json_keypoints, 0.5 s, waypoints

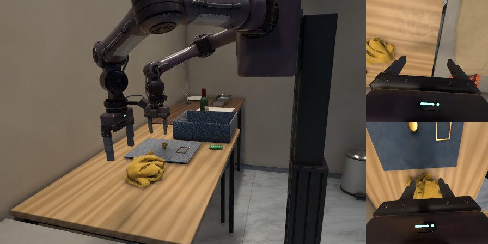R 523 -128 941, 0 0 -100, -100 -3 0, 60. L 452 318 1030, 0 0 -100, 0 100 0, 110. Base. Camera 17 1010 1333, 31 -91 -27, -95 -31 -4
{"right": {"points": [523.9, -128.8, 1061.3, 563.4, -127.4, 941.1, 483.5, -129.4, 941.4]}, "left": {"points": [452.5, 318.1, 1149.7, 452.2, 382.9, 1029.6, 452.3, 252.9, 1029.8]}, "base": [0.0, 0.0, 0.000]}

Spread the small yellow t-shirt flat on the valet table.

{"right": {"points": [529.1, -122.0, 1061.5, 569.2, -122.5, 941.5, 489.3, -122.2, 941.5]}, "left": {"points": [452.5, 318.1, 1149.7, 452.3, 382.9, 1029.6, 452.4, 252.9, 1029.8]}, "base": [0.0, -0.1, 0.000]}
